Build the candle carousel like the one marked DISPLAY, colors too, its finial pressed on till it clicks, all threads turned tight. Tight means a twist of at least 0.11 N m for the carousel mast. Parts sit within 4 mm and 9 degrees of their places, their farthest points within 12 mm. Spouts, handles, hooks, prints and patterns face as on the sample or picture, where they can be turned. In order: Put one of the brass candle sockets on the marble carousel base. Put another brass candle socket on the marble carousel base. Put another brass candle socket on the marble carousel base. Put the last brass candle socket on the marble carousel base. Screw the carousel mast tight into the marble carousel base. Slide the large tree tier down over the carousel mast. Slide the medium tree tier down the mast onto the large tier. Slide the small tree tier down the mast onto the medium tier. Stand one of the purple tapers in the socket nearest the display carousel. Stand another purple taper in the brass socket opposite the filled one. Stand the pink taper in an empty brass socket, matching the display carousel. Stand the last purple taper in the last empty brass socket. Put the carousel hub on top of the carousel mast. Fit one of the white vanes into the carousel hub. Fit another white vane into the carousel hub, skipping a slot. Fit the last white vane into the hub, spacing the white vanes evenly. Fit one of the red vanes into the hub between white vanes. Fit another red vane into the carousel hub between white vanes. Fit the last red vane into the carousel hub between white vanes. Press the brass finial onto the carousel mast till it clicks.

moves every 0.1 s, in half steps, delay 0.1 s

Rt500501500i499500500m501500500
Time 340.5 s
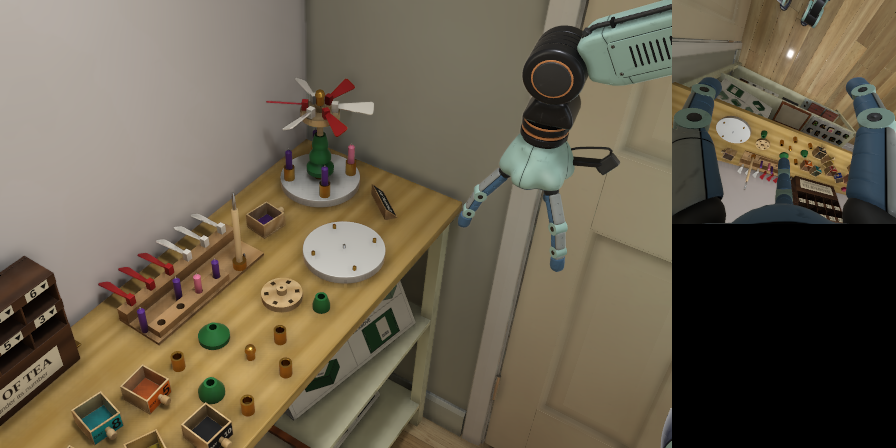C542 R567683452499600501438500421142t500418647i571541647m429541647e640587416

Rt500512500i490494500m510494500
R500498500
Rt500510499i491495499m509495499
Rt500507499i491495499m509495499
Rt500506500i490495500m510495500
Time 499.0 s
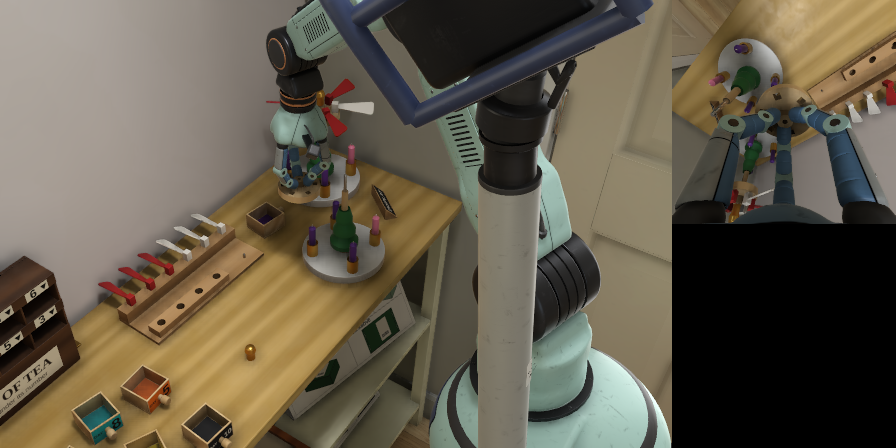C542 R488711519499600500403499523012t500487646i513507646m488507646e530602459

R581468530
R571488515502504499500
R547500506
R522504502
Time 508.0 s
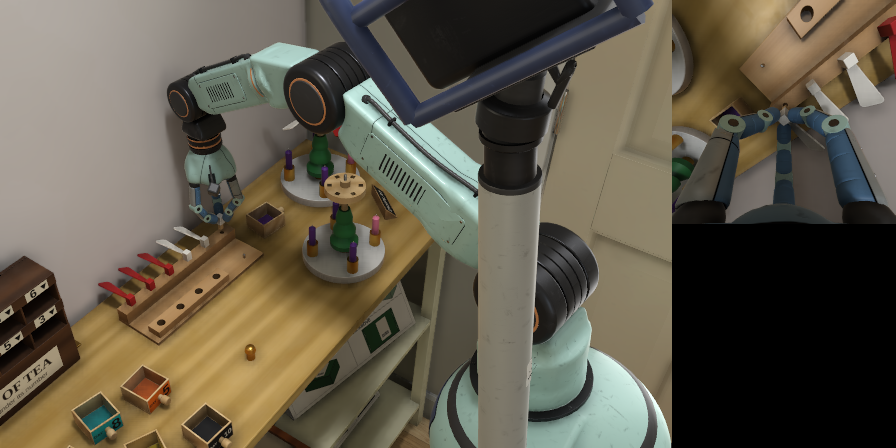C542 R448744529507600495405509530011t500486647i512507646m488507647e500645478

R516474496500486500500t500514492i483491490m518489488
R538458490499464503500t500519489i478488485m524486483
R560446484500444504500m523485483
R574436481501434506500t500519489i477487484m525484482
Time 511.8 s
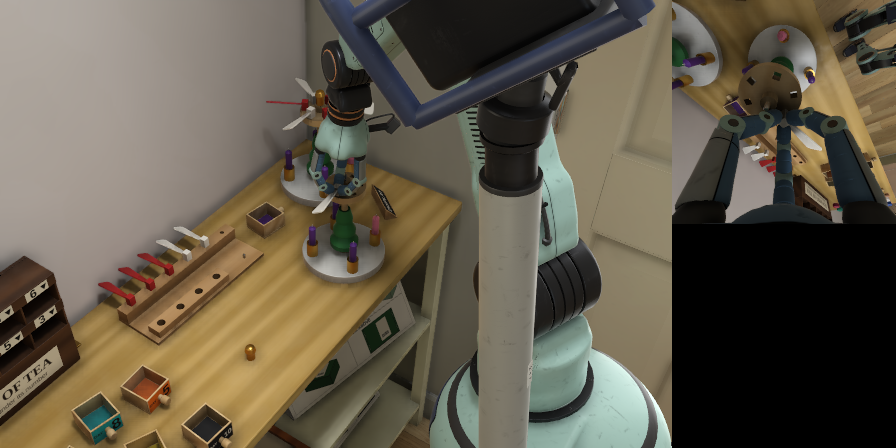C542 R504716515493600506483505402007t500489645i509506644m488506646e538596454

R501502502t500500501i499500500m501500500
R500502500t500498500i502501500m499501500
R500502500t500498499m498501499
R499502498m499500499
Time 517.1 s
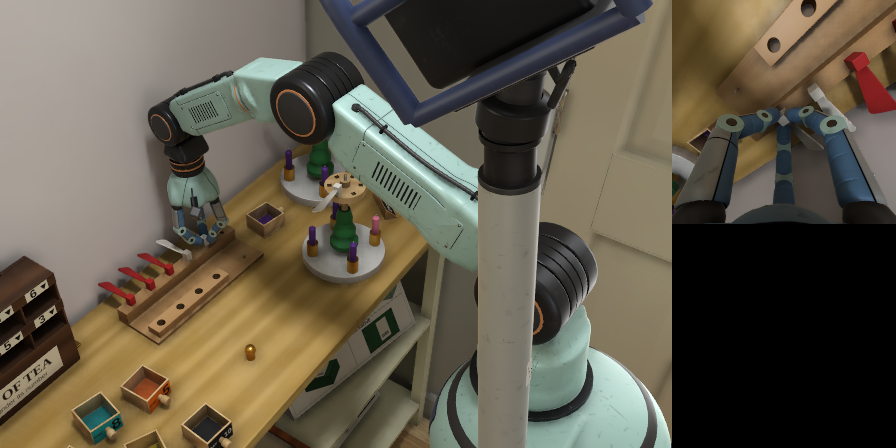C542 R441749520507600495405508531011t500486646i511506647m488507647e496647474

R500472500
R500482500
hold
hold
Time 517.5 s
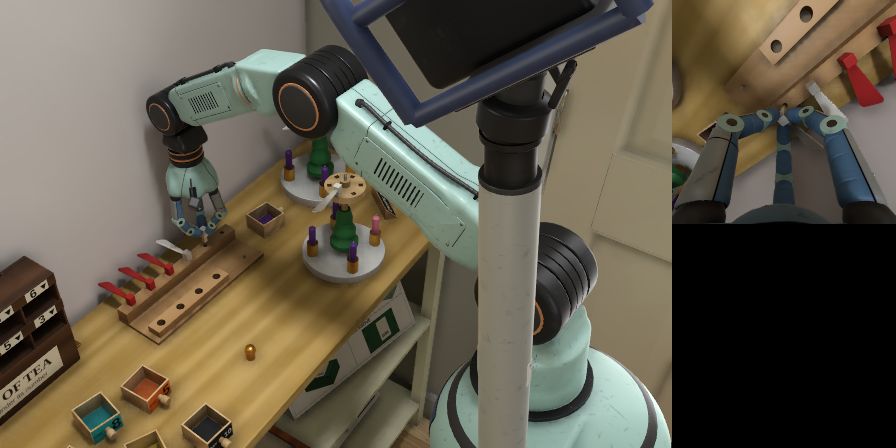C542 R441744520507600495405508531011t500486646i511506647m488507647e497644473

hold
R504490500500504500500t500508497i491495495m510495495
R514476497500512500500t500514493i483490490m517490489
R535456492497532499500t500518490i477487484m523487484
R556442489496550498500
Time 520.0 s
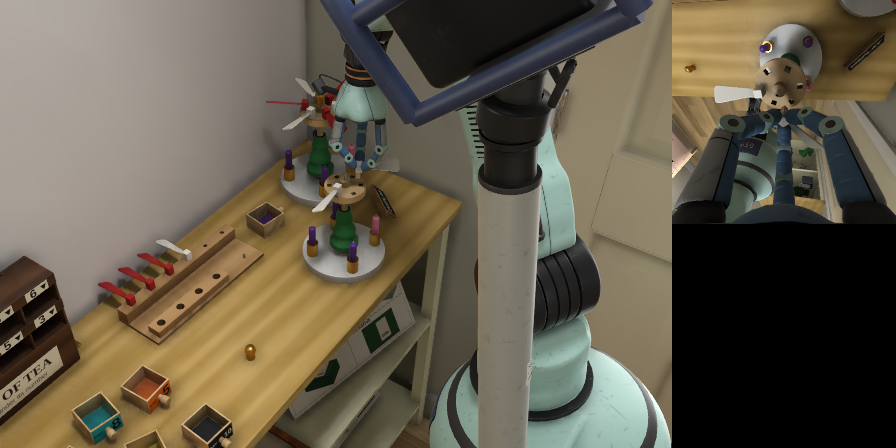C542 R513707521498599486593507537008t500488645i509505646m488507646e540599461

hold
R500500500
hold
hold
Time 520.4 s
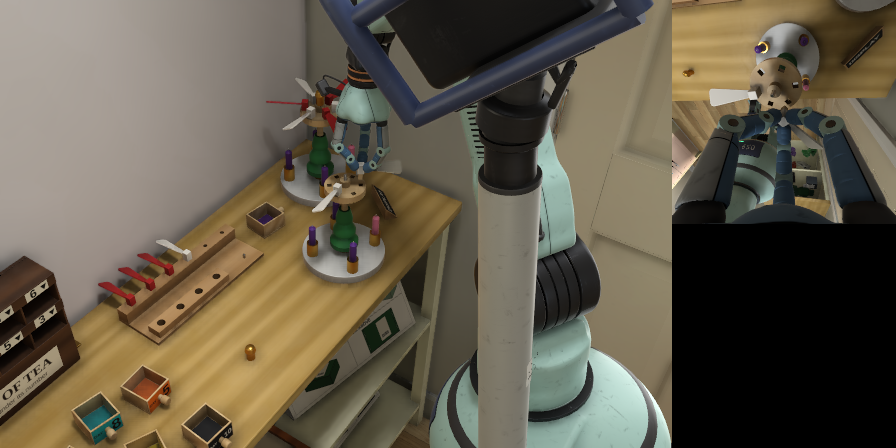C542 R514708522498599487593506535008t500488646i509506646m488507646e540599461

hold
R501506502503500498500
R499512503507498496500
R498516501507498496500
R500518500507498496500
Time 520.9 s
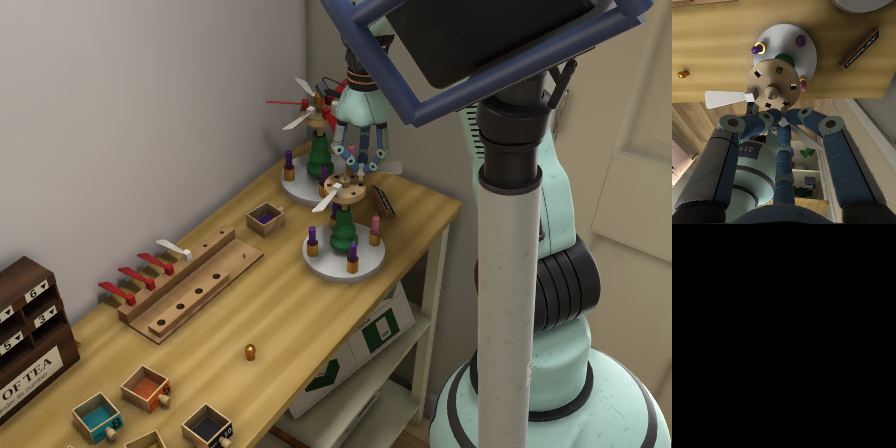C542 R514709522500599489593504536008t500488646i509506646m488507646e540599461

R502518499
R500516500
R500518500
R500518500
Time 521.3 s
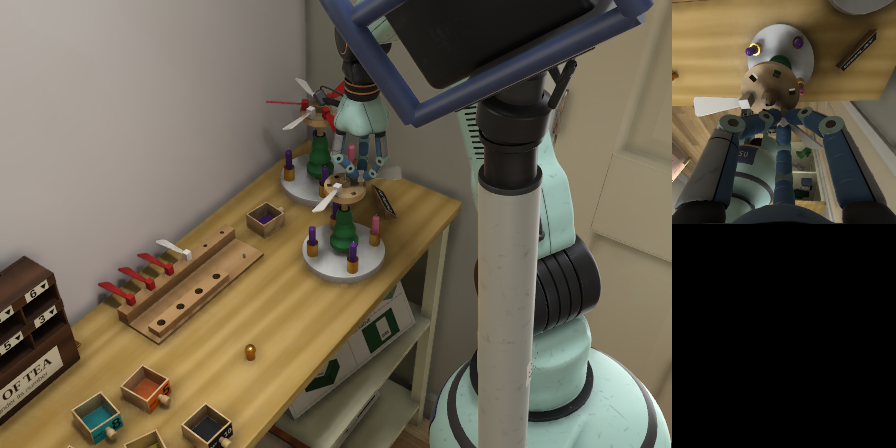C542 R514713522502600492593501537008t500488646i509506646m488507646e539600461

R500522500t499518489i476489484m526484480
R497526499t499521487i474487481m529483477
R497528499t500523485i471483475m530483476
R497526499
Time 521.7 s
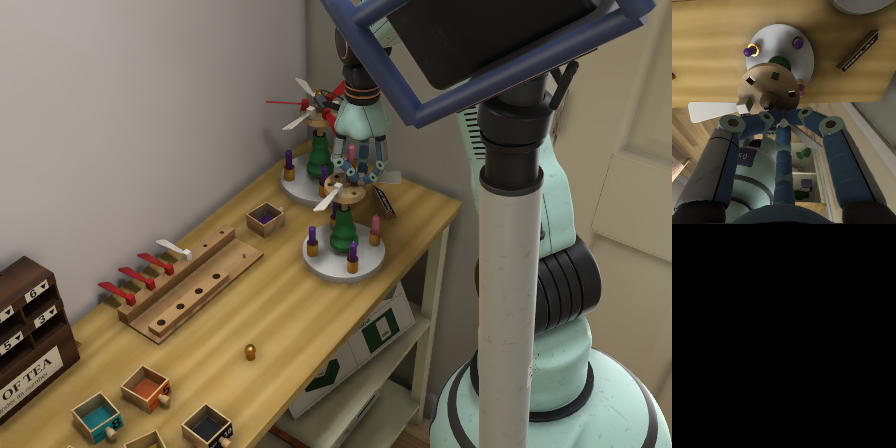C542 R514715522502600493593501537008t500489645i509506645m488507646e538600462

R498522501t500522486
hold
R497520499
hold
hold
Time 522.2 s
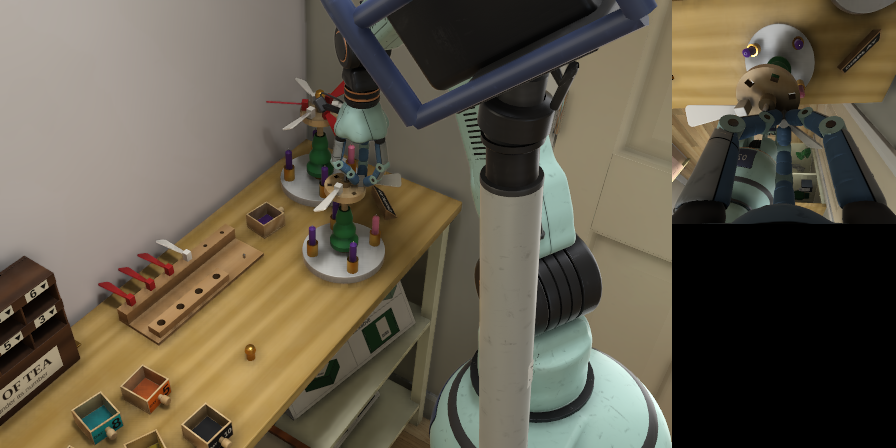C542 R514716522502600493593501537007t500489644i508506645m488507645e538601463

R497510499t500511494i484491490m517490490
R497500499t500501500i499500500m501500500
R500500500t500498500i502501500m498501500
hold
R502500499
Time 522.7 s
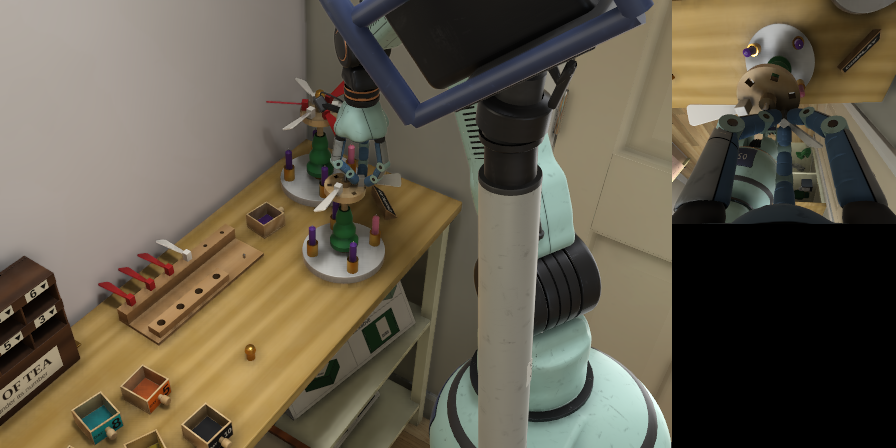C542 R514716522502600492593501537011t500488645i511507646m486509646e538601462

R503498501
R503498501t500499500
Rt500499500i499500500m501499500
hold
Ri498500500
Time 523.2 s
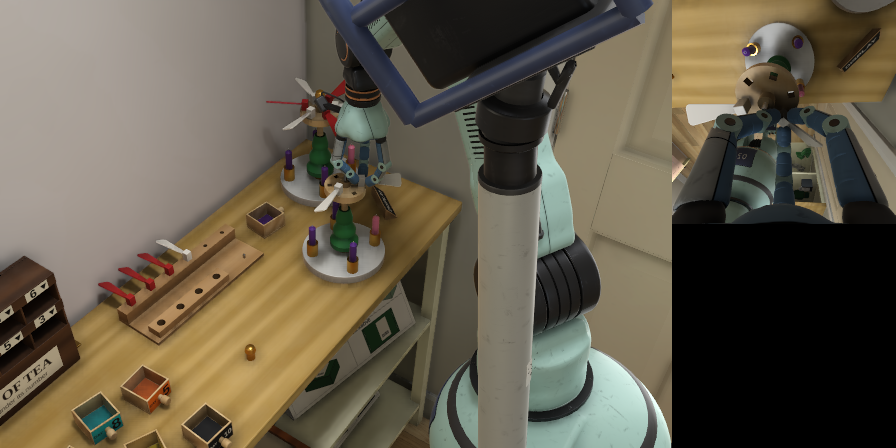C542 R514716522502600492593501537012t500487645i511507645m486508646e539601462

hold
R501496497i498500499
R501490497
R501478497
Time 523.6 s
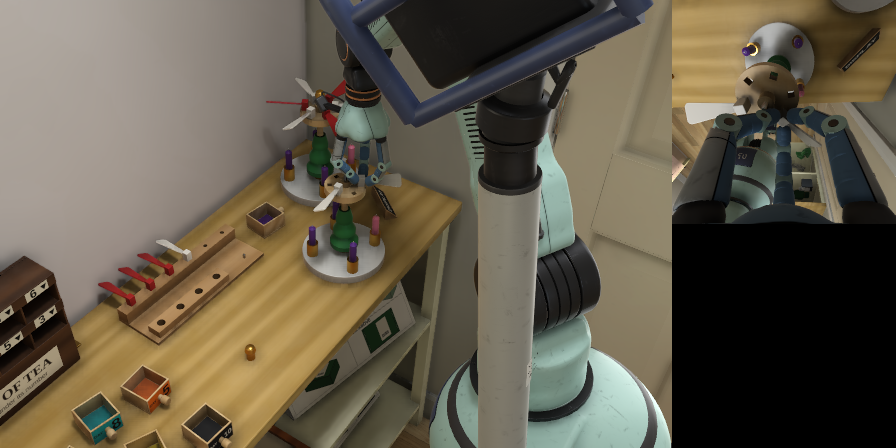C542 R515715522502600492593501537012t500486645i511506646m486508646e539600462

R495468498500498500500t500499500i500502500m499501500
R472468495498478501500i504502500
R445476492497456499500t500497501i506502501m498502500
R416486490497440499500t500497501i505502501
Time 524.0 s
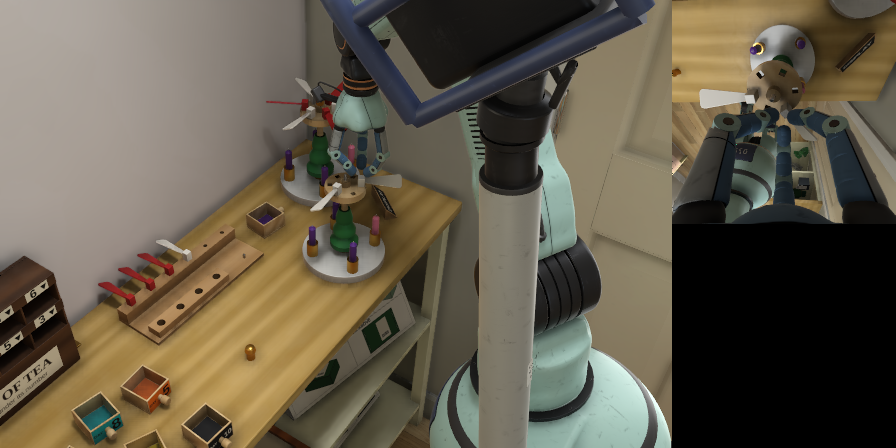C542 R512709521502600492590502543014t500485645i511508645m486508646e539599459

R401496487496430500500t500497501i504501501m498501501
R405512487497424502500i502501501
R414526487495422503500
R414542487495420503500
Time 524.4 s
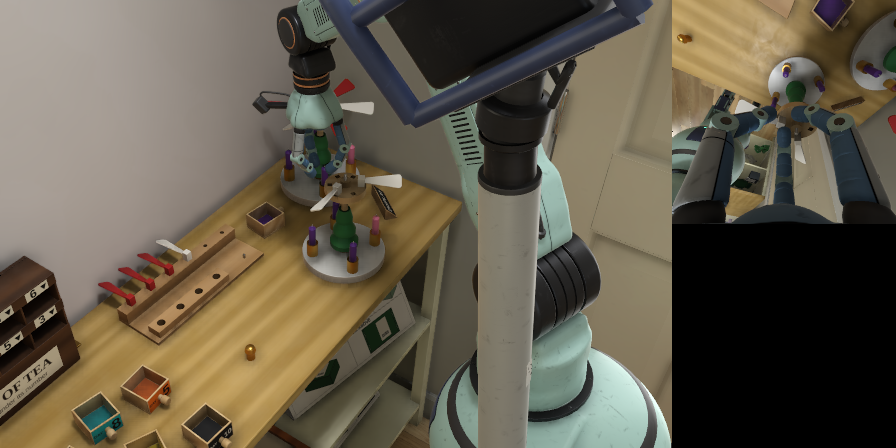C542 R493709519507599492558503582021t500481646i516509646m484510646e530603461

R412552488496418505500
R411556489494420506500
R410556487494418506500
R411556486494420506500
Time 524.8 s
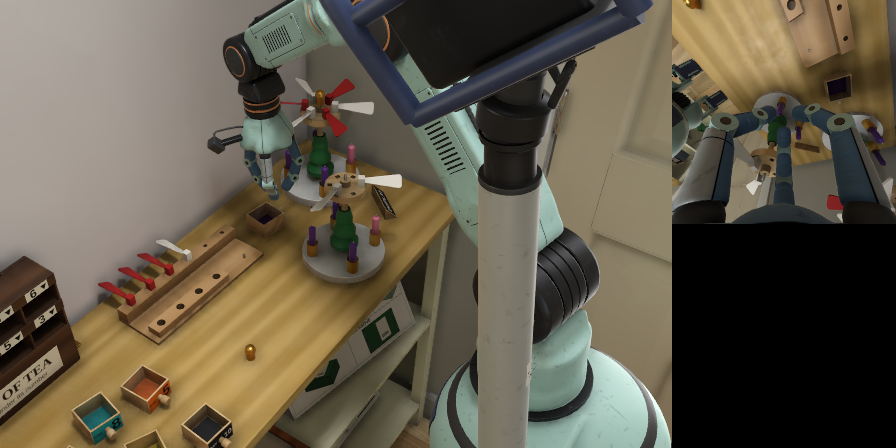C542 R473719516510599493500507600022t500481646i516510646m483510647e518612465

R411556486495420507500
R411558489495418507500
R411556489493420508500
R412556488493420508500
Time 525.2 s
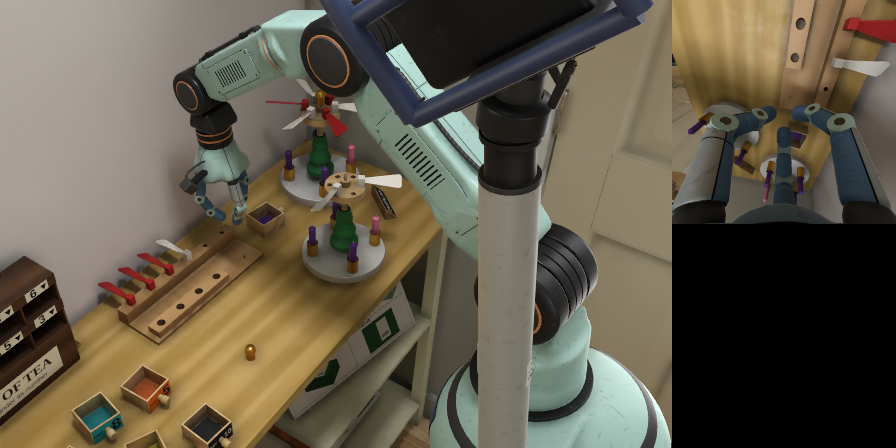C542 R454731513510599495442510581022t500481646i516510646m483510647e505626468

R418552489494424510500
R438540492496444509500
R459526493498464505500
R482510496499482503500
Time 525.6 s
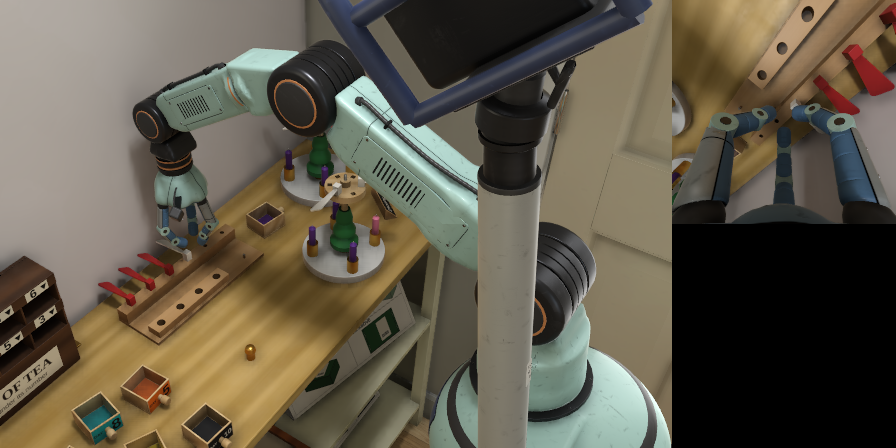C542 R436742510507600495408509539022t500481646i516510646m483510647e495641469

R496502500
hold
hold
R500500500
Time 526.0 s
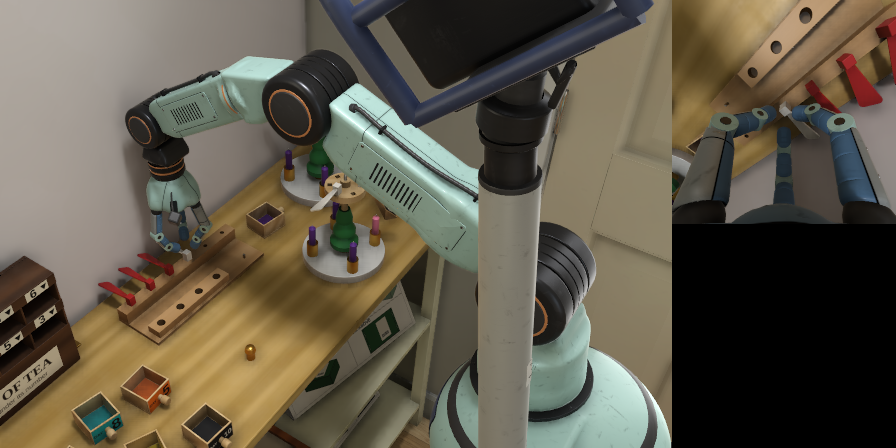C542 R434744510507600495405508531022t500481646i516510646m483510647e494643468

hold
hold
R500508500
R500518500500498500500
R500524500
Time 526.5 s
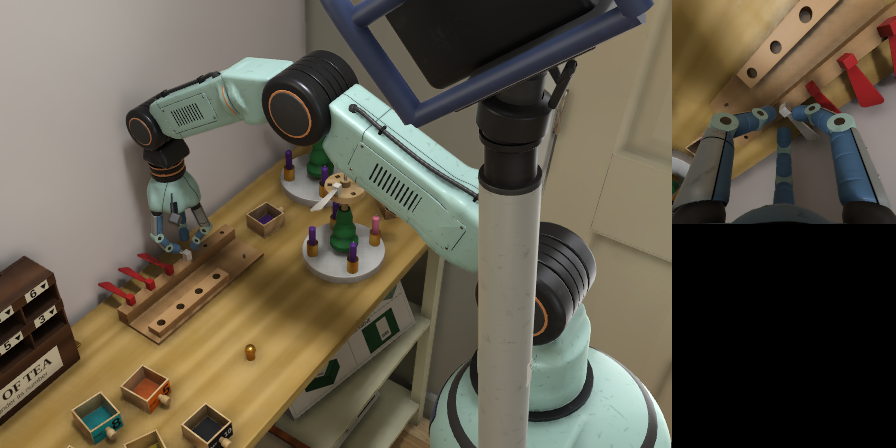C542 R434745510507600495405508531022t500481646i516510646m483510647e494643469

R498524501t500504500i496498500m505497500
R498518501
R500514500t500504500i496497500m505497500
Rt500504501i496497500m505497500
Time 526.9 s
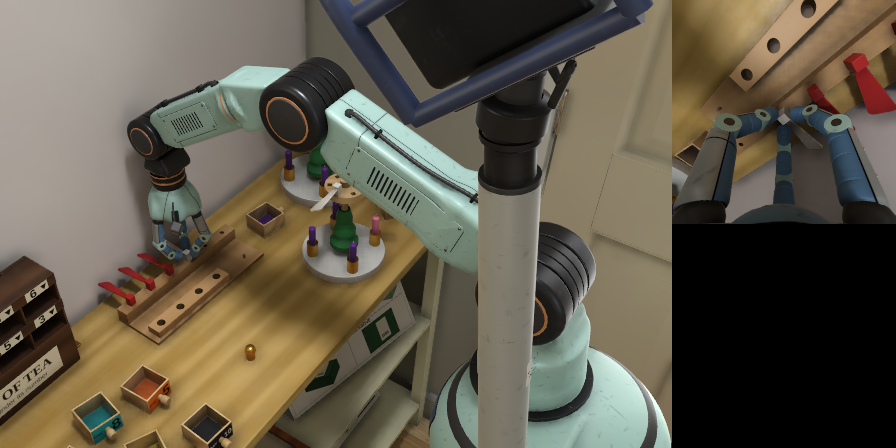C542 R434749510507600495405508530015t500485646i514508647m487508647e493646469

Rt500499500i496497500m501500500
R500502500i495497500
Rt500504498i496498498m505497497
Rt500507498i494497496m508496496
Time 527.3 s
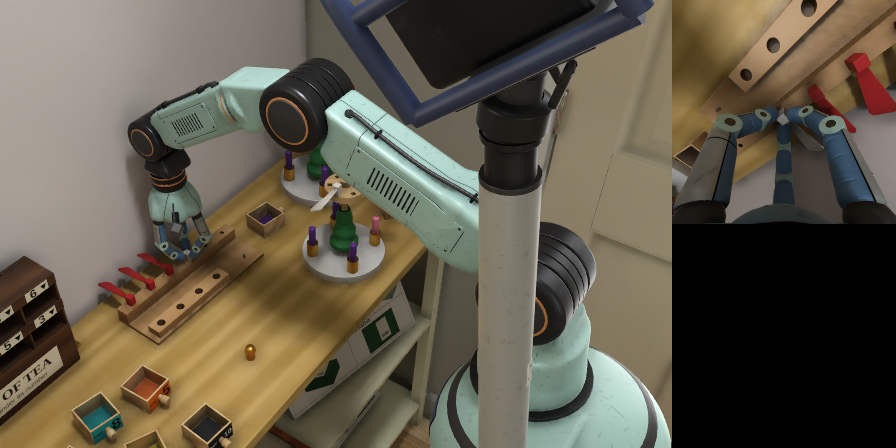C542 R434750510507600495405508530013t500484647i511506648m488507647e493646469

hold
Rt500505498
Rm507496497
R500500500
R500490500
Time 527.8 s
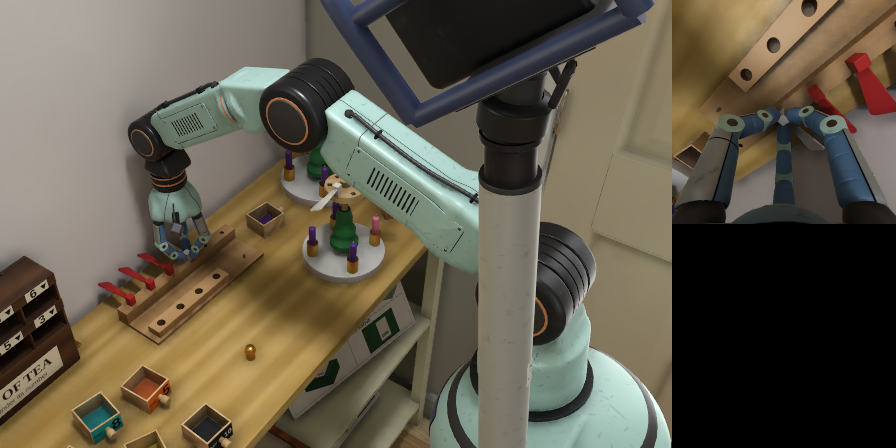C542 R434750510507600495405508530011t500486647i511506647m488507647e493646469

R500480500t500504498i495498497m506497497
R500472500t500503499i496498498
R500472500
R500482500
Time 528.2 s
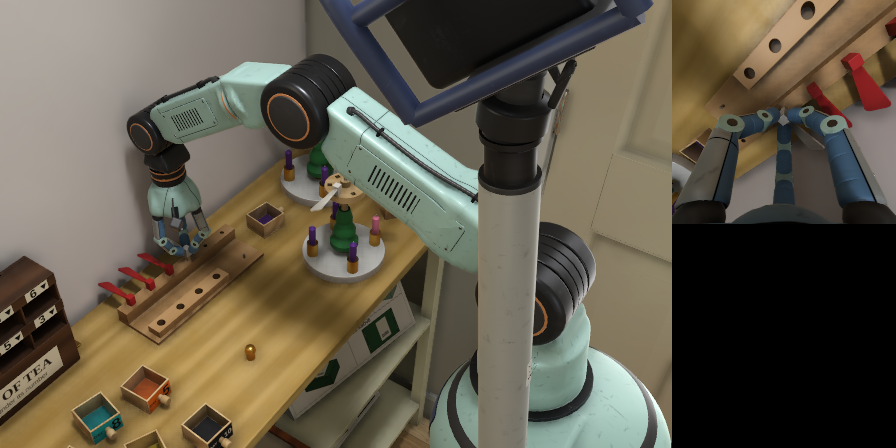C542 R434746510507600495405508530011t500486646i511506646m488507647e493644469

hold
R500500500
hold
hold
R507490501t500506497i494498497m508496496
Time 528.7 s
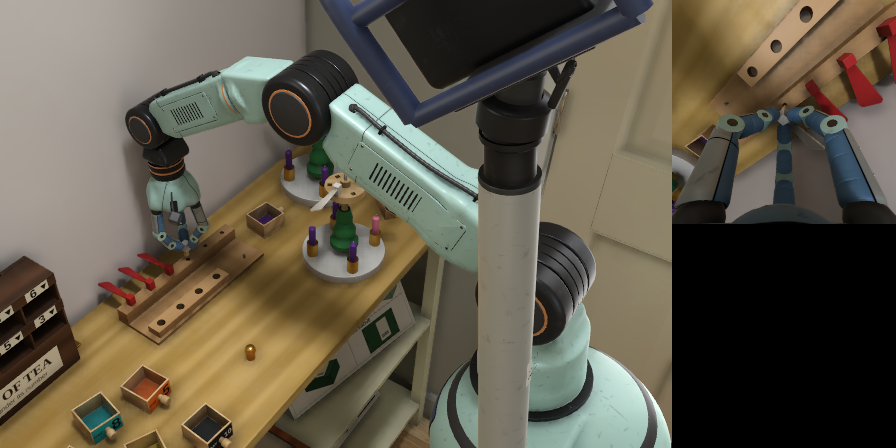C542 R434744510507600495405508530011t500486647i511506647m489507647e494643469

R518478504502502499500t500511494i487494492m515492491
R543464510502506499500t500517490i479489486m522487485
R563454515503510498500t500518490i478488485m524485483
R577448518503510498500
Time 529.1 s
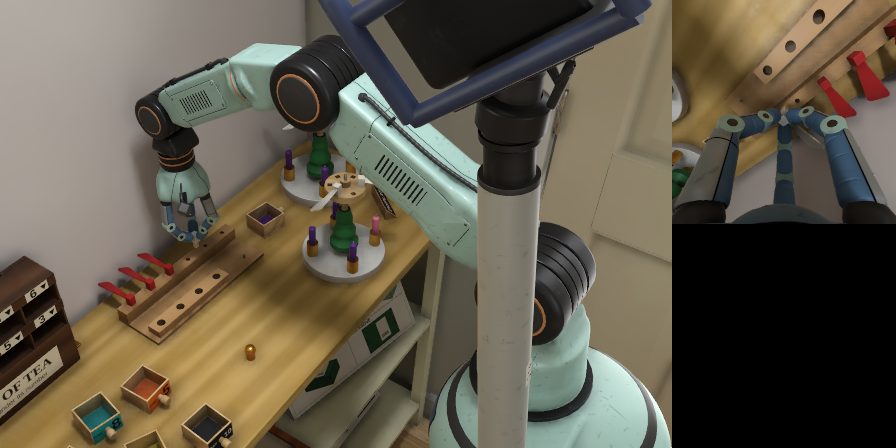C542 R440738512507600496406508533009t500488645i510506646m489507646e497637468

R580446519505510497500t500518490i477488484m526485481
R580446519505512497500t500521488i474487482m528483478
R582446518505512497500t500523486i472485479m531482475
R580446519502510496500t500524485i471485477m532481473
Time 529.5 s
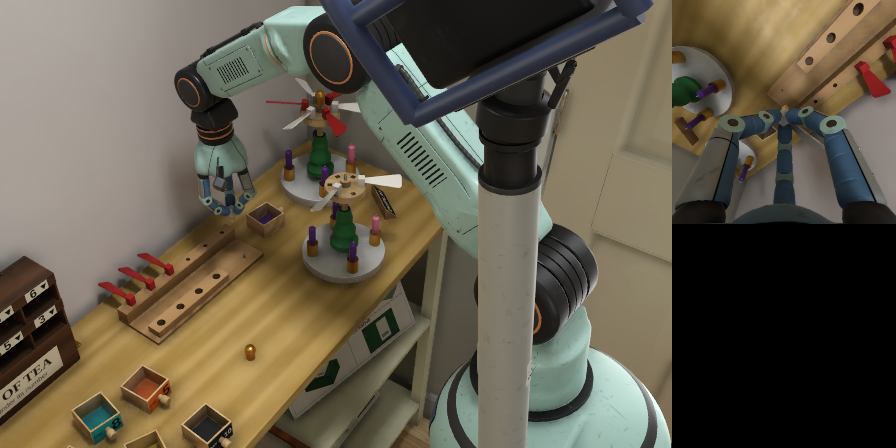C542 R458726516508600500409507542008t500488645i510506645m489507646e508622467

R580446519502510496500
R582448518505512497500
R583452517507514496500
R585460521505512497500
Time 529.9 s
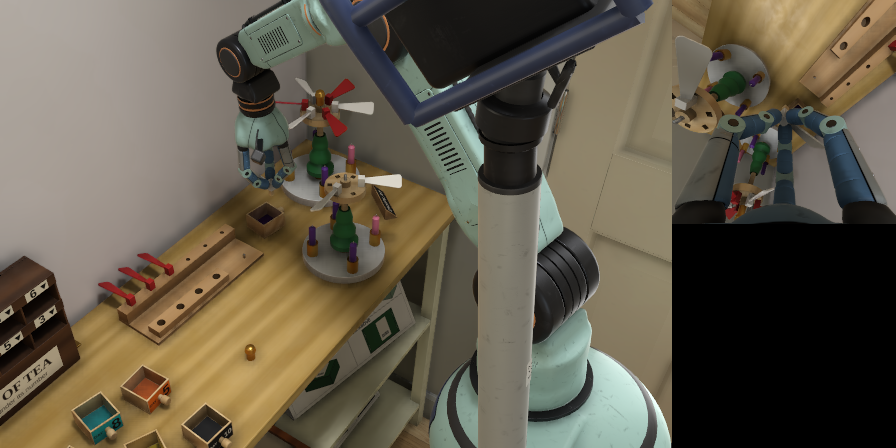C542 R476715520509600502413507550008t500489645i510506645m489508646e519610463

R586468522505510497500
R588478521505510497500t500521487i473487481m530481476
R584486519502508496500t500519489i476489484m527483479
R563492515501506497500t500518490i477490485m526484480
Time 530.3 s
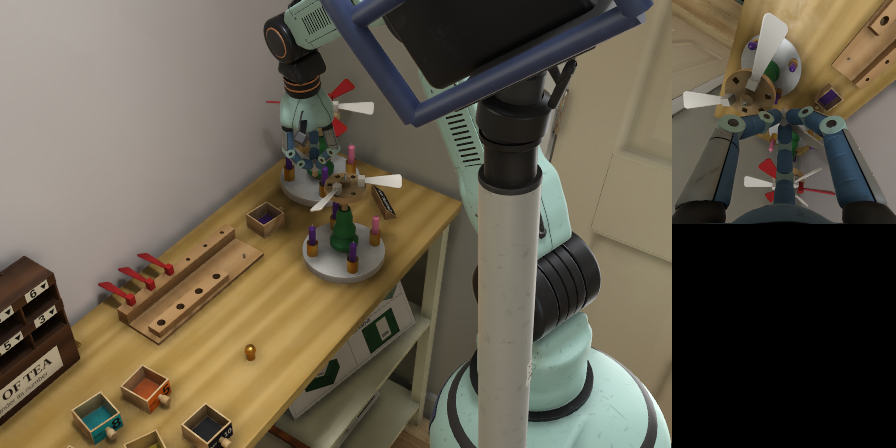C542 R496709525511599505418506557008t500488645i509506645m489507647e530603460

R538498511502504499500t500516491i479490487m525484482
R516500505502502499500
Ri479491487
hold
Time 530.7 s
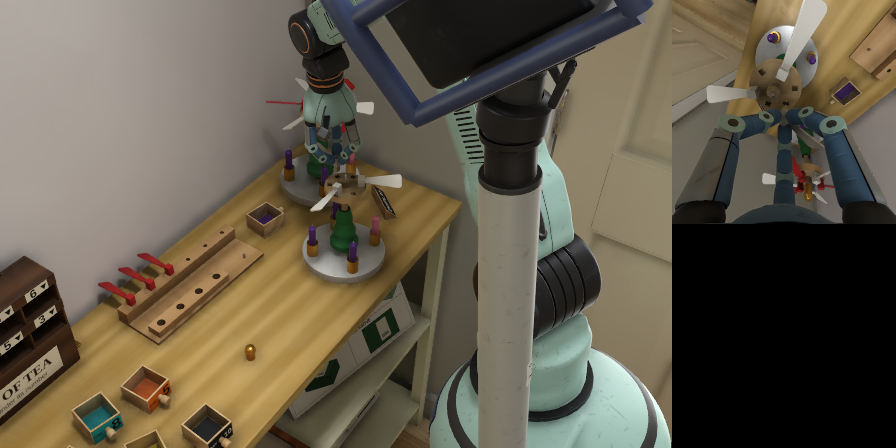C542 R503708527512599506419506559008t500488646i510506646m489507647e534601459

R500500500
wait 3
R500504500500506500500
R499508503500512500500m526485481
R500512504500516500500
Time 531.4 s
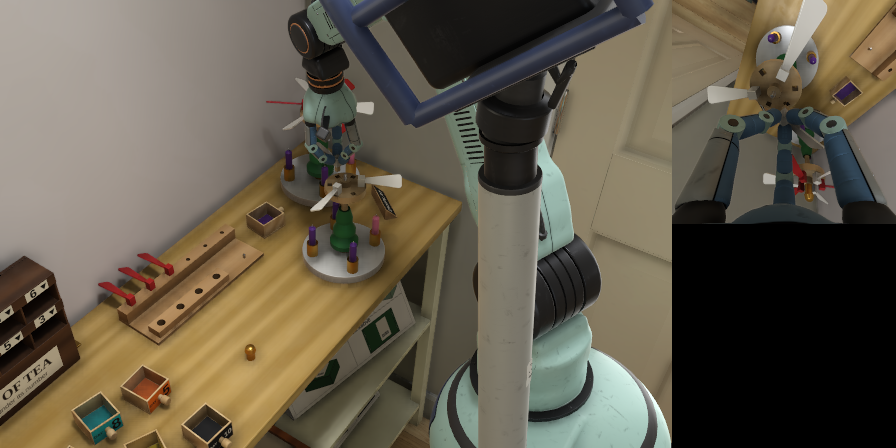C542 R503708527512599506420506560008t500488646i510506646m489507647e534601459

R500514504500516500500
R501516502500510500500
R501518502
R500518500
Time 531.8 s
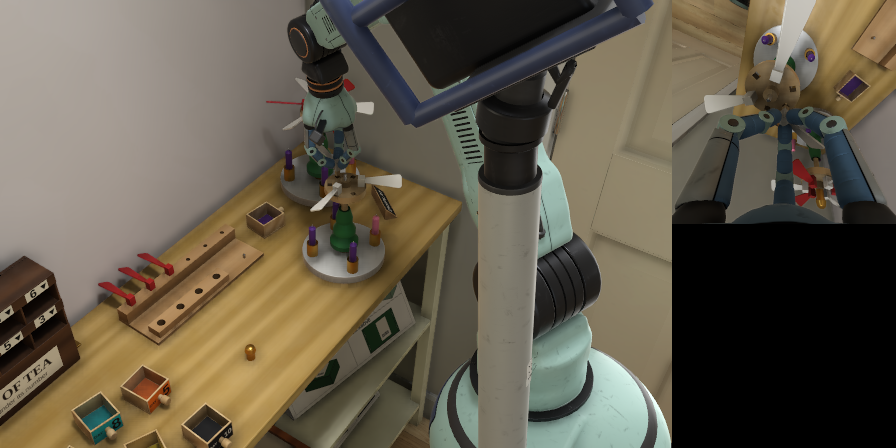C542 R503711527513599504427506568008t500488645i510506646m489508647e532602462

R500518500
R502520499t500518490i478491486m527484479
R502524499t500520488i475489484m530482476
R501528497t500522486i472488481m532481473
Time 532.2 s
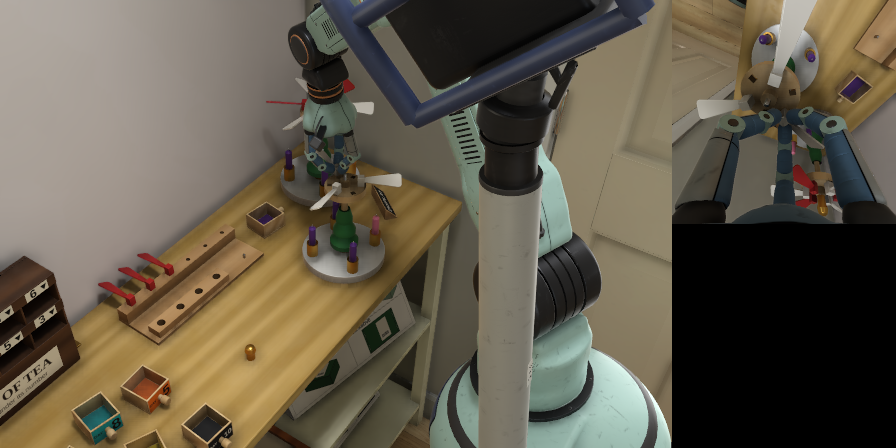C542 R503714528512599505427506568008t500488645i509506645m489508646e532603463

R501528497t500523485i472487479m533480471
R501524497
Ri472483476m531481474
hold
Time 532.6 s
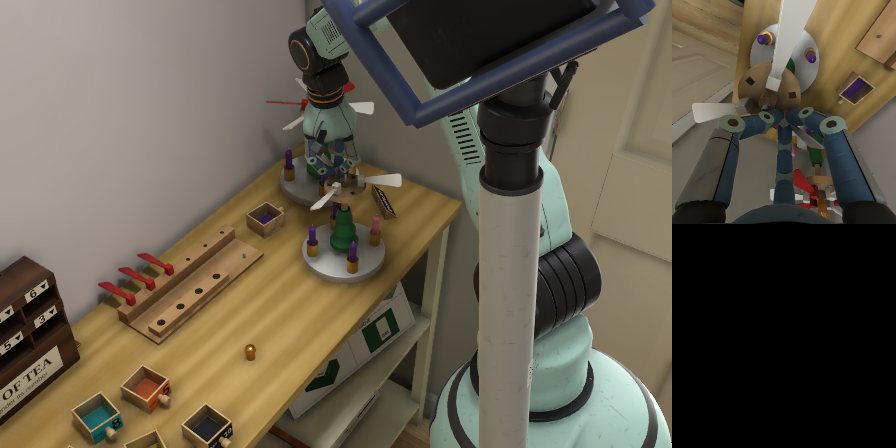C542 R503716528512599505427505568007t500489645i509506645m489508646e531604463

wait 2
R501510497t500512493i485491490m518489489
R502502499t500501500i499500500m501500500
R502502499t500498500i502501500m499501500
R500502500t500498500m498501500
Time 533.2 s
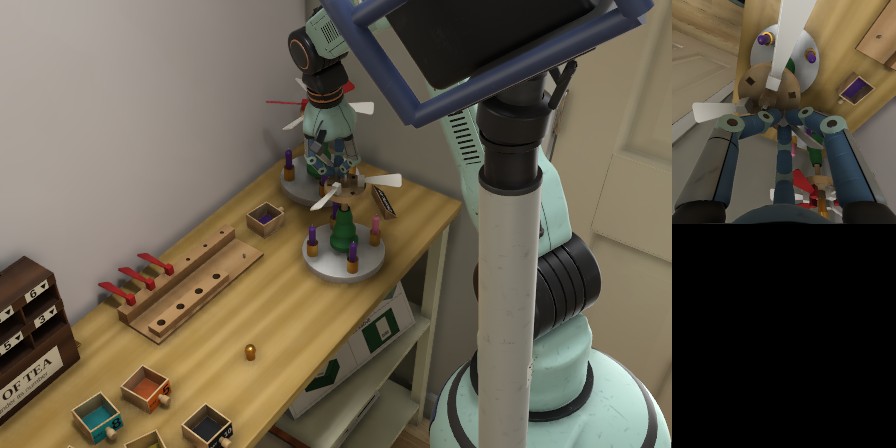C542 R503716528513599505427506568009t500488645i509506645m488508647e531604463

R498502501
R499502503
hold
Rt500499500
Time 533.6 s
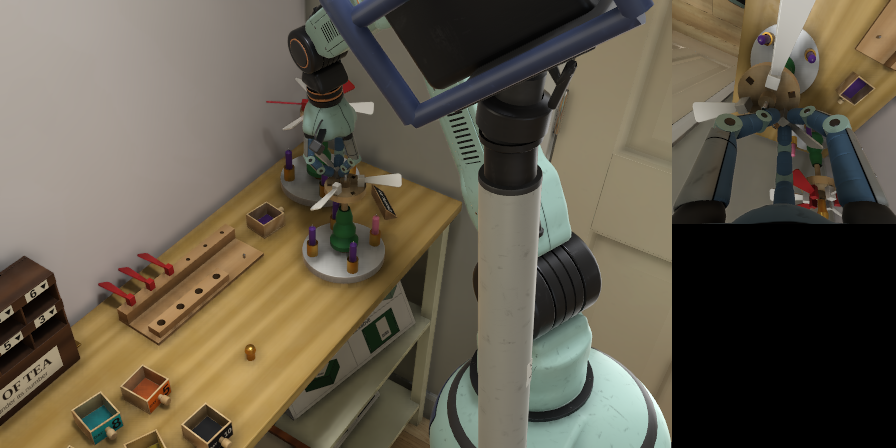C542 R503716528513599504427506568013t500486645i511507645m487509647e531604463

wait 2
R500496500
R500492500i500501500
R500480500
R495474498t500498500i501501500m499501500
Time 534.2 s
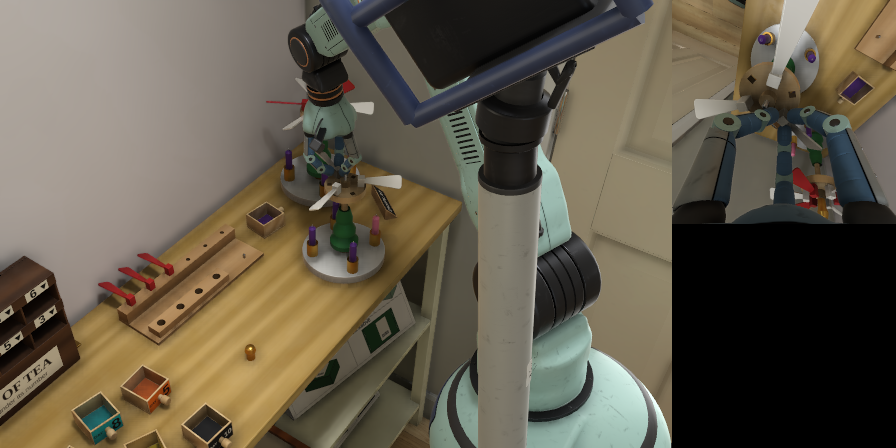C542 R503715528512599504427506568014t500485645i511507645m486509647e532604463

R473484490500496500500i503501500m497501500
R448500481498492501500t500498501i504502501
R429518476496490500500t500498501i504502501
R415532472496488500500t500498501
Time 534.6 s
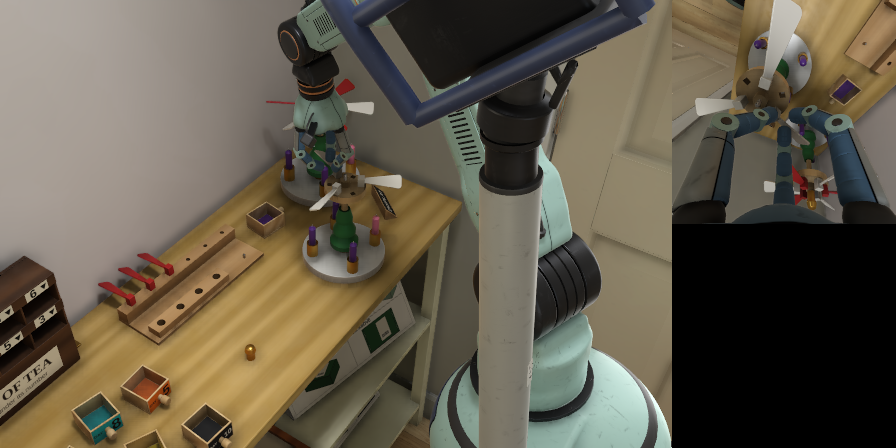C542 R497711526512599504425506566018t500483645i513508645m484509647e530603461

R413538471497486502500i502501501
R413540469495484503500
R413540469495486503500
R414542470496486505500
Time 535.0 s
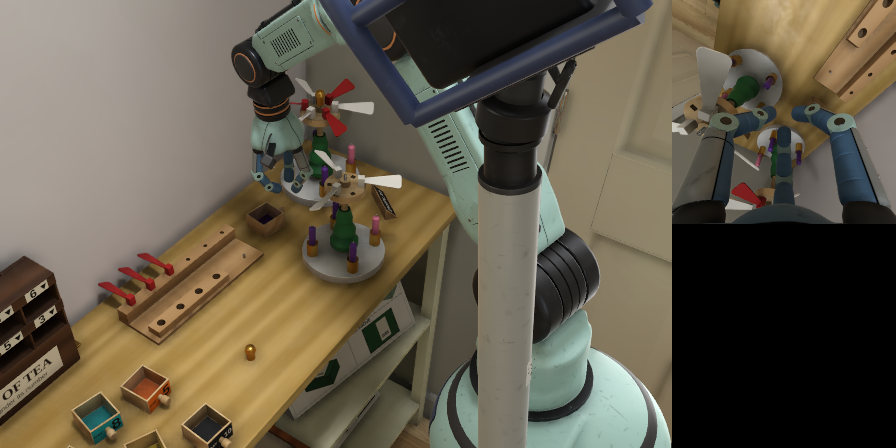C542 R479719519511599502419508557022t500481646i516510646m484510647e520610463

R414542470496486505500
R414542470495486503500
R413542469495486503500
R414542470496486505500
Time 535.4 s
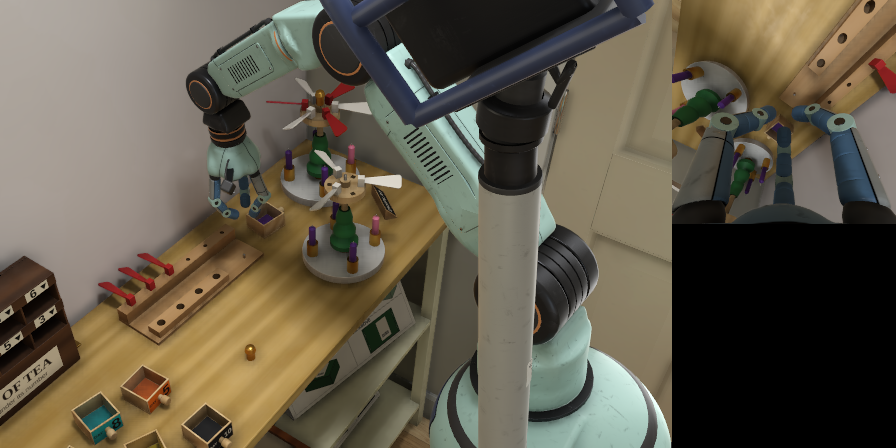C542 R459728512510600499413509548022t500481646i516510646m484510647e509619465

R414542470498486504500
R414542470498486504500
R417540471496488505500
R424536472496488505500
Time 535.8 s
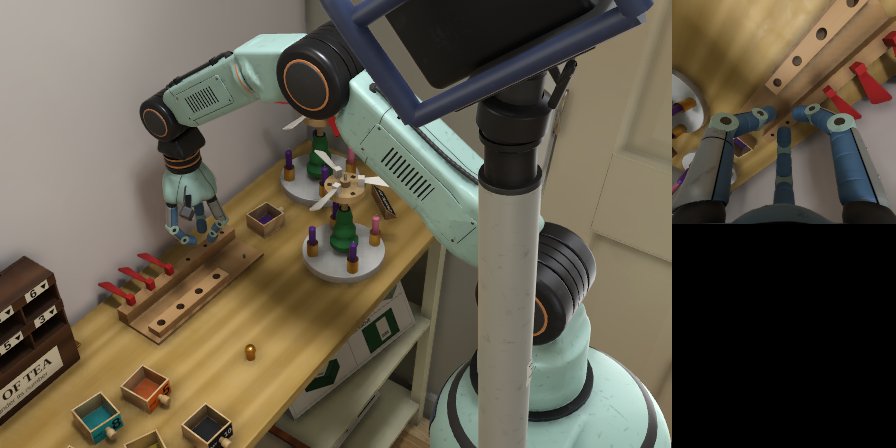C542 R440737506508600498408508538022t500481646i516510646m484510647e498632465

R443528480498490504500
R464518488499494503500
R483508494
hold
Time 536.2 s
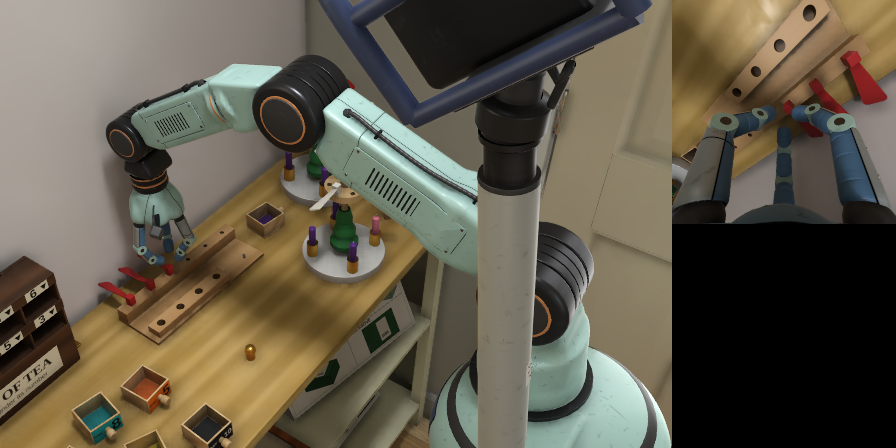C542 R427744501507600496405507532022t500481646i516510646m484510647e491643464

R500500500
hold
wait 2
R500508500
R500518500
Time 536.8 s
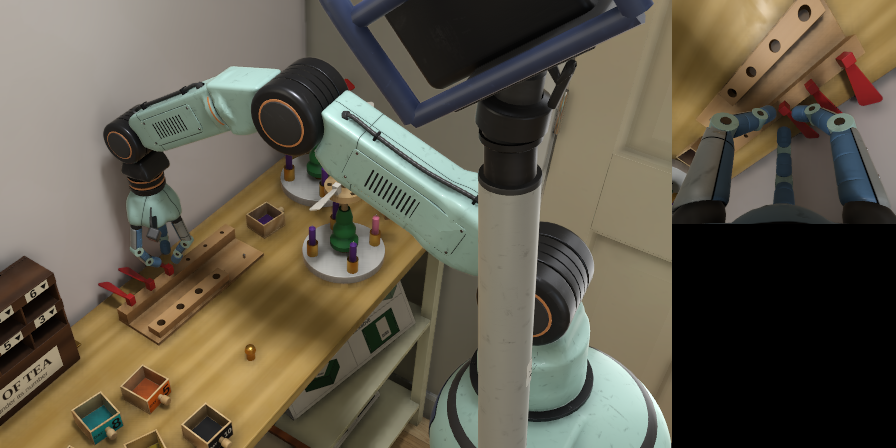C542 R427744501506600496405507532022t500481646i516510646m484510647e490643464

R500522500500498500500
R501522502t500504500i496498500m504497500
R501520502
R500514500t500505500i496497500m504497500
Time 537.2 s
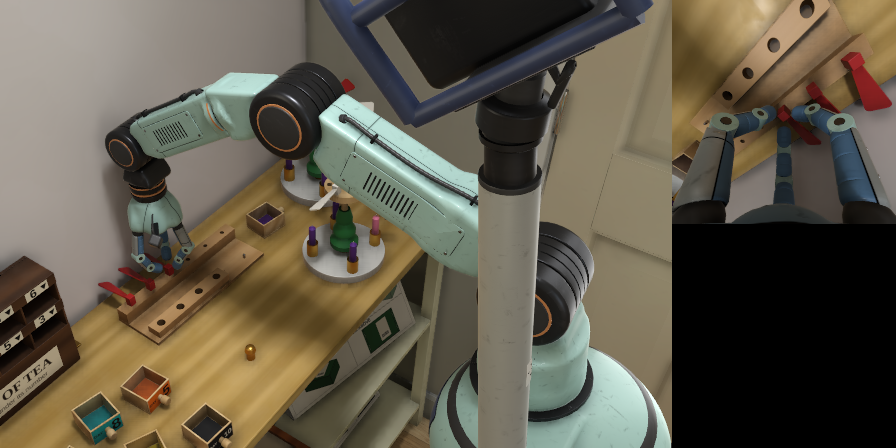C542 R427748501506600496405507531021t500482646i516509646m484509647e490646464

R500506500t500504500i496497500m505498500
R500502500t500499500i496497500m505498500
Rt500501499i499499499m502499499
Rt500505497i495497496m506497496
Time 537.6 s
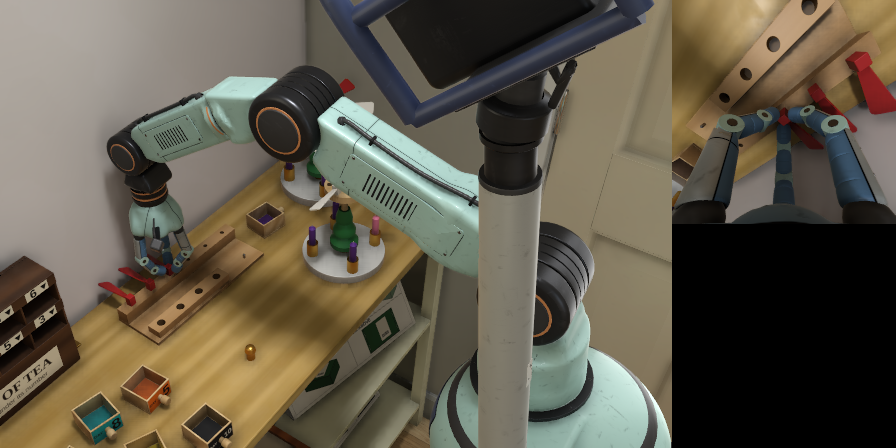C542 R427750501506600496405507531012t500485647i512507647m488507647e489647464

Rt500506498i495498497
Rm505497497
hold
hold
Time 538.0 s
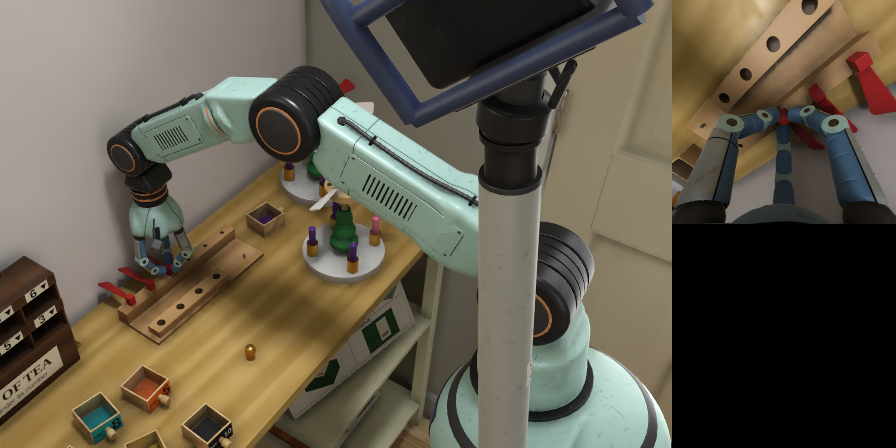C542 R427750501506600496405507531011t500486646i512507646m488506646e489647464

R500490500
R500478500
R500472500
R500472500
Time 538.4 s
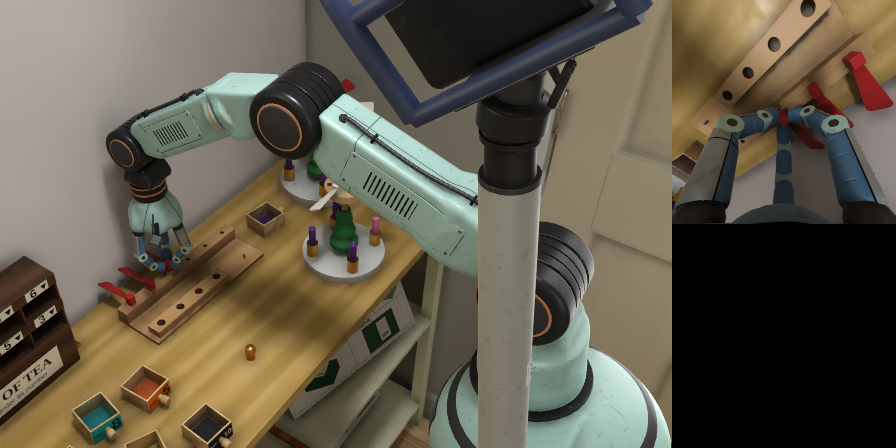C542 R427747501506600496405507531011t500486646i512507646m488506646e490645464

R500482500
hold
hold
R504490500498506501500t500506497i492496496m508495496
